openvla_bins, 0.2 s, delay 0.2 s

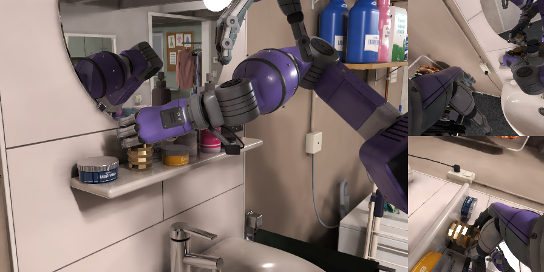R -133 6 803, -58 20 79, -78 12 -61, 44, tips 15 9 125, 21 69 126, 4 66 126, -12 64 122. L 85 -112 557, 1 98 20, 99 -3 12, 96, tips 15 12 123, 21 -106 124, 4 -106 125, -13 -107 122. Camera 1436, -1 -98 -20

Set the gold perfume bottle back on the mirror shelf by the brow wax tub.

128 122 127 128 128 128 66 128 133 127 128 127 128 128 127 128 128 127 128 128 128 128 128 128 128 255 128 128 128 128 128 128 128 128 128 128 128 128
